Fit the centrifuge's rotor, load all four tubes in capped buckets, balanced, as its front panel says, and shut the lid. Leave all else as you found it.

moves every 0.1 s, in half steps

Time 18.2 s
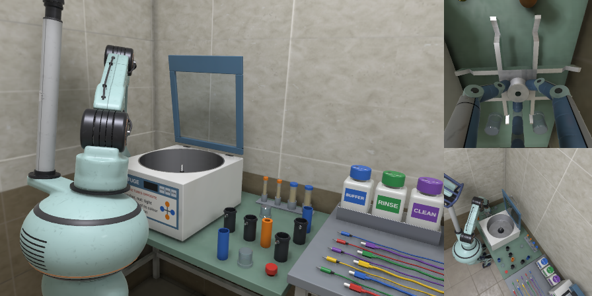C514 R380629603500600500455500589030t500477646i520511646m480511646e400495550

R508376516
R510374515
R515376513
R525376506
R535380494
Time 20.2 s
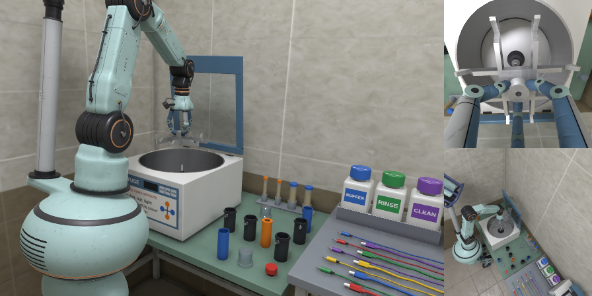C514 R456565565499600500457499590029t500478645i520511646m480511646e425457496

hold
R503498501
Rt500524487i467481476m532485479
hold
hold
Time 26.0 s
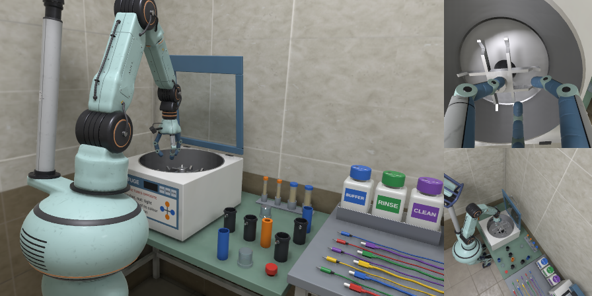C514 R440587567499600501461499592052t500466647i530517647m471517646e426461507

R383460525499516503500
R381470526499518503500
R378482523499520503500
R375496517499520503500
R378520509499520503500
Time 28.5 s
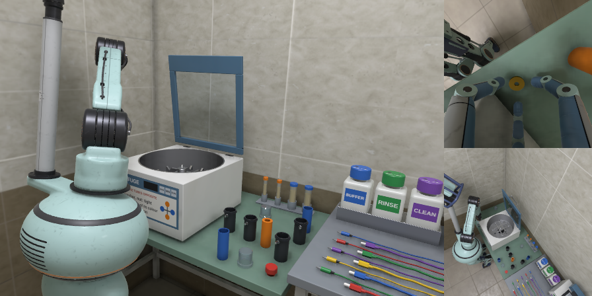C514 R379640555500600500505500600052t500466647i530517647m471517646e393491546

R501512497
R501510497
R502510499
R502512499
R500512500
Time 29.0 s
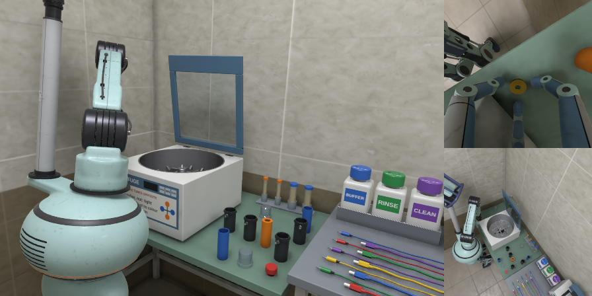C514 R380643554500600500505500600052t500466647i530517647m471517646e393494548

R500510500
R500508500
R500508500
R500500500
hold
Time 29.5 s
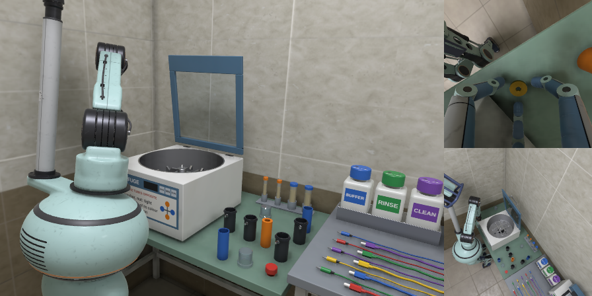C514 R380644554500600500505500600052t500466647i530517646m471518646e392495549

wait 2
Rm500499501
hold
Rt500505500i496498500m503498500
R499500498498502501500t500512500i490494500m510494500
Rt500512500i490494500m510494500
Rt500512500i490494500m510494500
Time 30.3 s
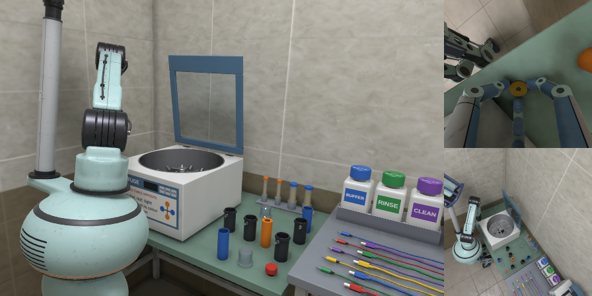C514 R379644554500600500506500600032t500477647i521512647m479513647e393495549

Rt500505500i493496500m508495500
Rt500510496i488493494m512493494
Rt500506497i492496496m508496496
Rt500504498i495498497m505497497
Ri495498498m504498498
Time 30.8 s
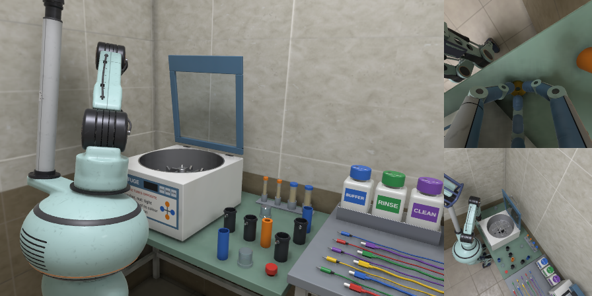C514 R379644554500600500506500600017t500485644i516508645m485509645e393495549

R501500502t500502499i494498498m505497498
R501498502t500503499i493497497m506497497
R498494501t500504499i492496497m507496497
R498490501t500505498i491496496m508496496
R500492500t500506497i490495495m509495495
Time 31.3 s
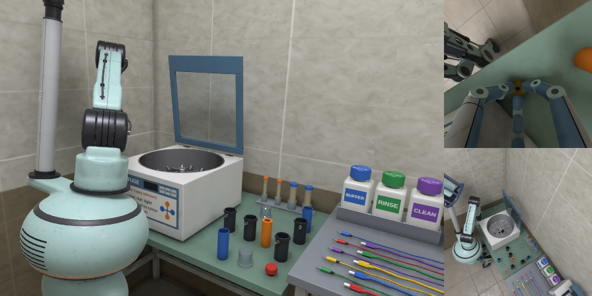C514 R379643555500600500506500600017t500484645i515508645m485508645e393494548

Rt500507497i489495494m510495495
Rt500508496i488494493m512494494
Ri487494493
R500496500t500509495i486493492m514493493
R500480504t500510495i485492491m515492492
R502462508t500511494i484492490m516492491
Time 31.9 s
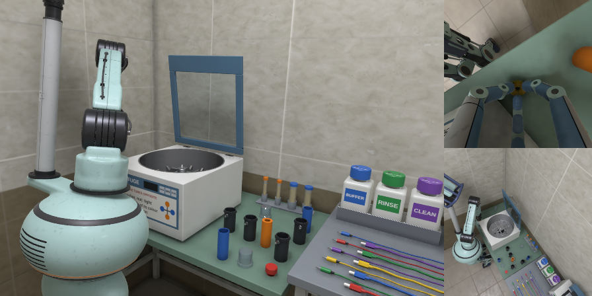C514 R379641555500600500506500600017t500485645i515508645m485508645e394492547

R503446516t500512494i483491490m516491490
R503438525t500513493i482491489m517491489
R506424535i481490488m518490489
R508408545t500514492i480490487m519490488
R513396551499500498500t500515492i479489487m520489487
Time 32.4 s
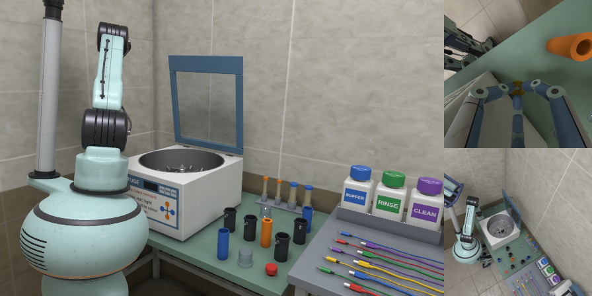C514 R381622563500600499506501600017t500484645i515507645m485508645e400478535

R520390557t500516491i478489486m521489486
R530392554500502500500t500517491i477488485m522488485
R541392549t500517490i476488484m523487484
R560402533t500518490i475487483
R581412517t500519489i475487482m525486483
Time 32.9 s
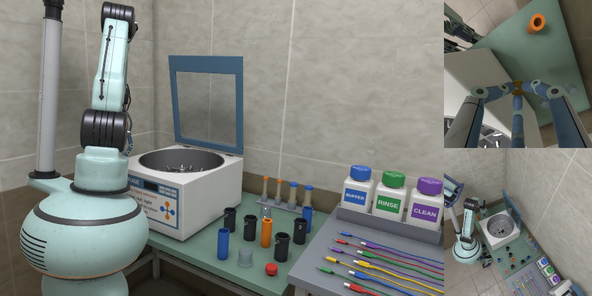C514 R391592576499600499507501600017t500485645i515507645m485508645e411466519

R600436496499502498500t500520488i474486481m525486481
R616462478i473486480m526485481
R619490465501502497500t500521487i472485479m527485480
R620508458501502497500t500522487m528485479
R620520458499502498500t500522486i471485478m528484478
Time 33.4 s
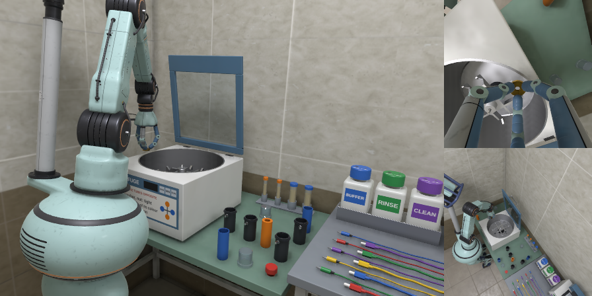C514 R421583570499600500508500600017t500485645i515507645m485508645e421460507

R621526465
R619532472
R613532481
R595530490
R565524498
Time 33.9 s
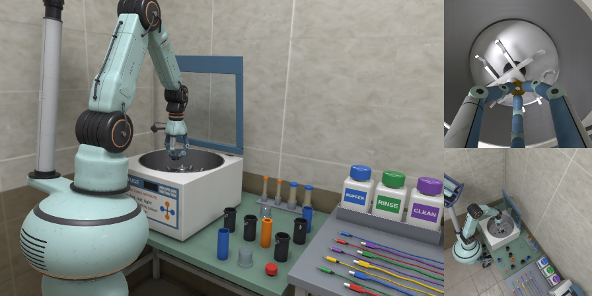C514 R451590564499600500509500600017t500485645i515507645m485508645e430463510

R536516501
R514508502
hold
hold
R502500499
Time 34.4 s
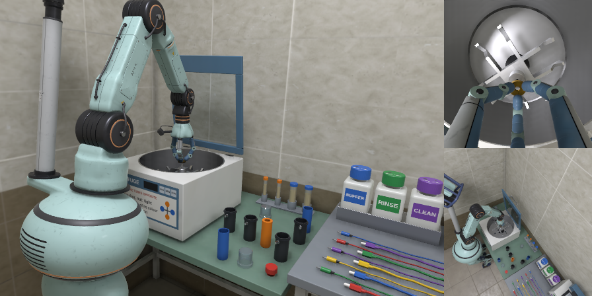C514 R456592565499600500509501600017t500485645i515507645m485508645e432464512

R502500499
hold
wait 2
R499506498
R501510497
R502510499
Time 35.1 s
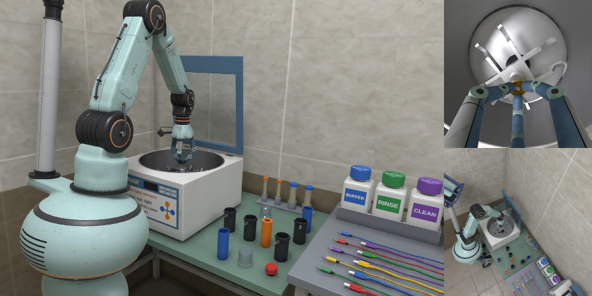C514 R456594564500600499509501600017t500485645i515507645m485508645e433465512

R500510500501500502500
R500512500
R500512500
R500510500
R500510500
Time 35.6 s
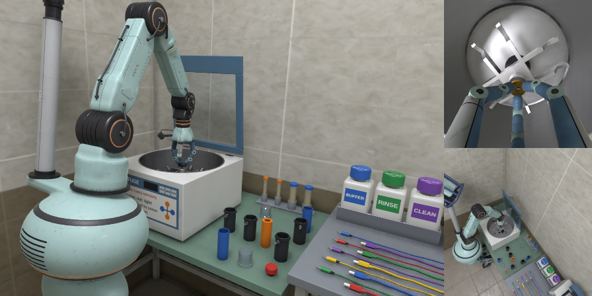C514 R456596564499600500509500600017t500485645i515508645m485508645e434466514

R500512500
R500512500
R500510500
R500510500
R500500500
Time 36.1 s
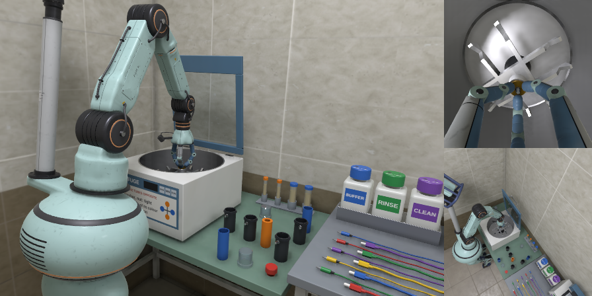C514 R456599564499600500509500600017t500485645i515508645m485508645e435467516

hold
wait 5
Rt500515491i477488484m522488485
Rt500498499i495498496m504498496
Rt500483502i512508501m488508501
Rt500479502i516511501m483510501
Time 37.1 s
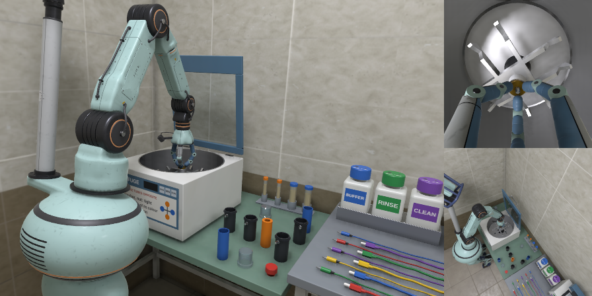C514 R456599564499600500509500600020t500481644i516508644m485508644e435467516

R501496497i517511503m482511503
R500480500i509506501m490505501
R501462497t500498500m497502500
R510454484
R524450466t500501500m501500500
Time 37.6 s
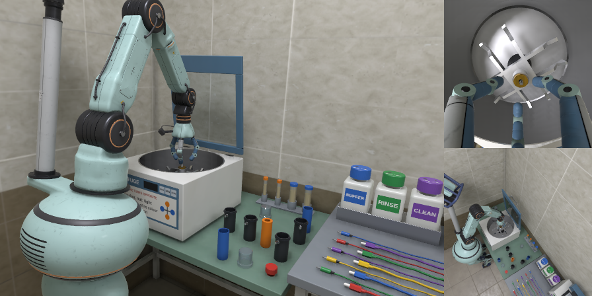C514 R457592563499600500509500600056t500464646i531518647m469518646e433464510

R542446440498502501500
R556444418498504501500i500499500
R565456405499506498500
R572472395499508498500
R574490391497510499500
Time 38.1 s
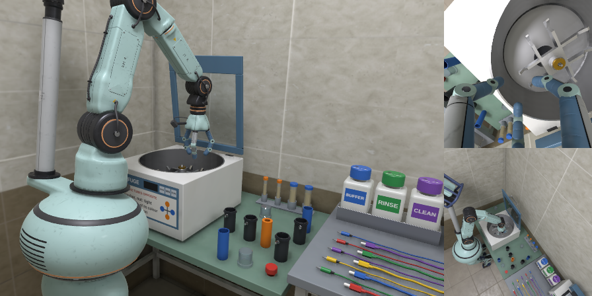C514 R475579538499600501514500599055t500465646i531518647m469518646e429457494

R574504394497510499500
R574516391497510499500
R574528391497512499500
R573538392496512497500
R572544395496512497500
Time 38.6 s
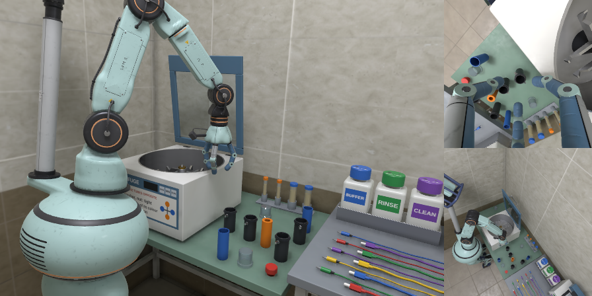C514 R493584512498600500523500597055t500465646i531517647m469518646e437459492

R571550398498512496500
R569556403499512498500
R567562404497510499500
R569566403496510497500
R567570404496510497500
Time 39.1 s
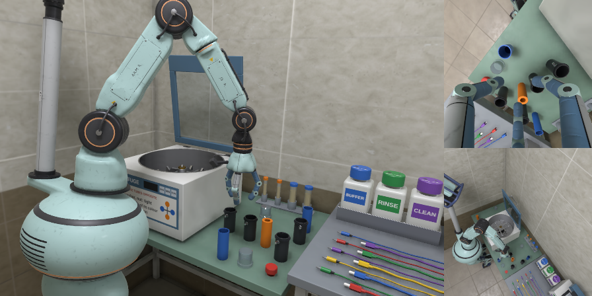C514 R514601483499600500534500594055t500465646i531517647m469518646e459467487

R563572408499510498500
R563578408499508498500
R562580413499506498500
R560580416497504499500
R555576425
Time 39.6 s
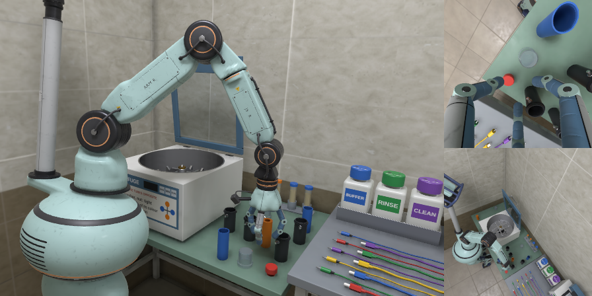C514 R529620462499600500539500592055t500465646i531517647m469518646e482485475

R540564445
R524548466
R512526483
hold
R500502500
